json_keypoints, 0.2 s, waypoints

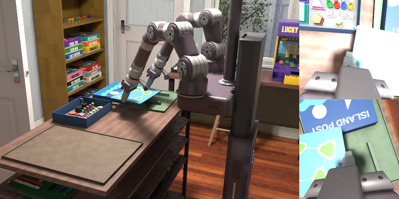R 492 -349 93, 45 -6 -89, -10 -99 2, 0. L 517 -64 91, 40 -3 -91, -9 -100 -1, 0. Base. Camera -303 1518 738, 36 -87 -34, -92 -39 2
{"right": {"points": [438.7, -340.9, 200.3, 493.4, -338.6, 93.1, 491.4, -358.5, 93.5]}, "left": {"points": [468.2, -61.1, 200.5, 515.9, -74.3, 90.7, 517.7, -54.4, 90.9]}, "base": [0.0, 0.0, 0.000]}

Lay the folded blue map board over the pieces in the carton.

{"right": {"points": [436.6, -345.7, 199.3, 491.4, -341.2, 92.2, 489.5, -361.3, 92.2]}, "left": {"points": [466.9, -68.3, 202.5, 514.3, -83.1, 92.8, 516.2, -63.0, 92.8]}, "base": [-0.5, -1.4, 0.000]}
